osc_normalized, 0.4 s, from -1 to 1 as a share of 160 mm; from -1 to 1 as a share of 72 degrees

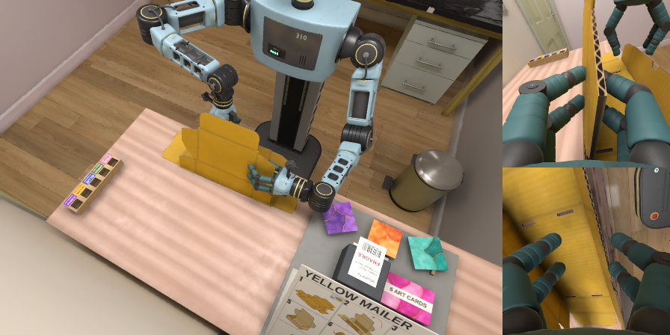R 417 -94 84, 16 0 -99, -96 24 -16, 50, tips 19 -33 131, 19 33 131, -19 34 131, -19 -33 131. L 515 70 119, 2 -100 -9, -96 0 -30, 0, tips 18 7 130, 19 -5 129, -19 -7 130, -19 6 129. Base. Camera 888 258 911, -42 -22 -88, -46 89 0

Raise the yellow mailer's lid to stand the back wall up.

[-0.041, -0.274, 0.073, 0.087, 0.044, -0.578, 0.01, 0.000, -0.035, 0.002, 0.000, 0.034, -0.001, 0.000, 0.039, 0.000, 0.000, -0.036, 0.000, 0.005, -0.001, 0.005, 0.000, 0.000, 0.000, 1.00, 0.000, 0.000, 0.000, 0.000, 0.000, 0.000, 0.000, 0.000, 0.000, 0.000, 0.000, 0.000, 0.000, 0.000, 0.000]
